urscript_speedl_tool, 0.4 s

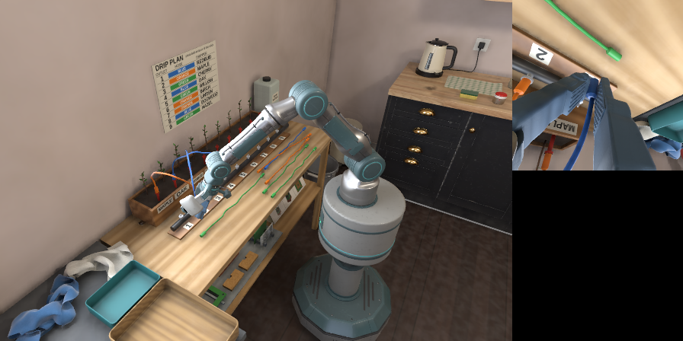R -227 913 942, -36 93 -2, -18 -9 -98, 12. Base. Camera 1001, -1 60 80, 100 1 0

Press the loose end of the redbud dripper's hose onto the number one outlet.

speedl(in_tool([-0.156, 0.001, 0.014, 0.22, -0.13, 0.20]), a=5)
rq_move(255)
set_base([0.000, 0.000, 0.000])
